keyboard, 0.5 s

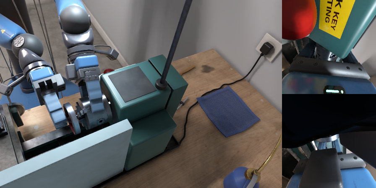R -124 485 287, 52 21 -83, 11 -98 -18, 22. L -51 483 329, 29 56 -77, 29 -82 -49, 81. Camera 682, 11 78 62, 99 -14 0

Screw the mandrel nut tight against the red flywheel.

R> d3 f2 s4 i1 L> x10
